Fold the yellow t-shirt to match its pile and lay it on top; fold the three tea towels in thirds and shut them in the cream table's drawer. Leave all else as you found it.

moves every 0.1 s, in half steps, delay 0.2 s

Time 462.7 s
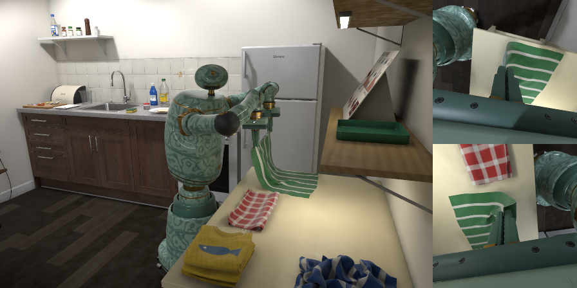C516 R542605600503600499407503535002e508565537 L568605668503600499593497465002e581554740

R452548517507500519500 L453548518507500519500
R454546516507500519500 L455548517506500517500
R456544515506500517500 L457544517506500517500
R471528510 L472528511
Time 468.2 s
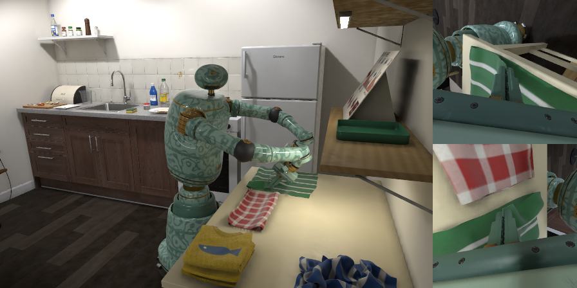C516 R561652594443579522426439528002e526595556 L585652663443579522574561472002e586588714

R508496494 L508496498
R512496492 L510496497
R512496492 L510496497
R509498496 L508496498
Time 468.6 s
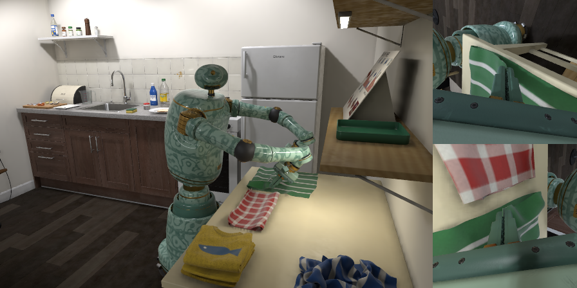C516 R563652594443579522426439527002e527595557 L586652662443579522574561472002e586588713

R507498496 L506498499500500500500
R503498496 L503498501
L501498502
hold
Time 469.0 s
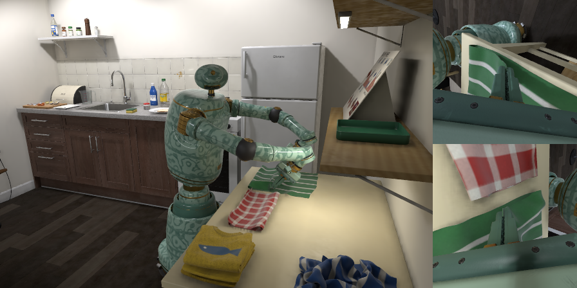C516 R565652593443579522426439528002e528595559 L588651662443579521574561472002e586588712

hold
hold
R506498495497500495514 L506498499499500494514
R514496493495500489528 L516498497497500488528
R524498490492500479500 L527498491492500479500
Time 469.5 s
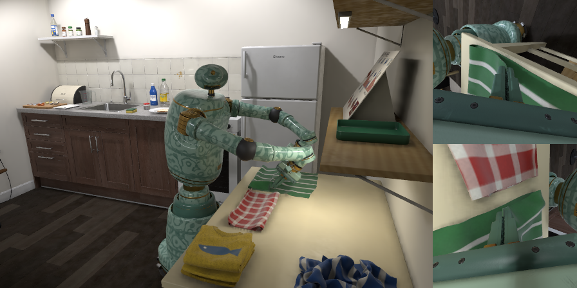C516 R565652593443579522426439528002e528595559 L588651662443579521574561472002e586588712

R532500489489500472532e490510489 L538500486490502471504
R541500484489500468500 L548500481489502468500
R548500481488500466504 L557498475488500466500
R557494475487500464500 L566494470487500464500
